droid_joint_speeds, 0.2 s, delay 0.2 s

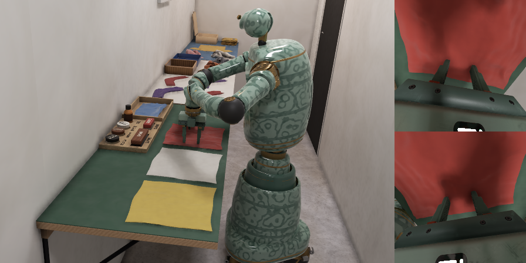R joints 80 -8 -82 92 111 -125 49, 382 117 16, -1 1 -100, 100 0 -1, 51. L joints 75 70 -75 133 109 -106 5, 384 283 17, 0 -1 -100, -100 0 0, 49. Torso joints 223. Base. Camera 219 1847 674, 8 -93 -36, -99 -11 6

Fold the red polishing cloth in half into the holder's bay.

[-0.03, 0.00, -0.01, -0.02, -0.04, 0.02, -0.02, 0.53, -0.03, -0.02, -0.01, -0.03, -0.05, 0.03, -0.02, 0.55, 0.000, 0.000, 0.000, 0.00]
